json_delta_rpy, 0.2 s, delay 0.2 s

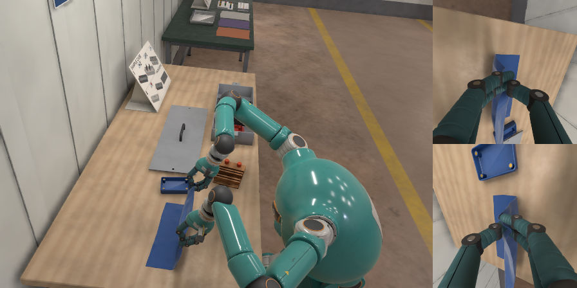R 488 -47 139, 44 -1 -90, -90 2 -44, 0, tips 0 -2 145, 12 0 146, -12 4 147. L 496 218 137, 44 -1 -90, 90 -2 44, 0, tips 0 -1 142, 12 7 143, -12 -3 146. Base. Camera 440 984 1087, -2 -81 -58, -100 -4 8

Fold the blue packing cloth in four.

{"right": {"position": {"x": -15.6, "y": 0.9, "z": -10.7}, "rotation": {"roll": -0.1, "pitch": 2.7, "yaw": 0.0}}, "left": {"position": {"x": -16.2, "y": 0.5, "z": -11.3}, "rotation": {"roll": -0.2, "pitch": 2.7, "yaw": 0.1}}}
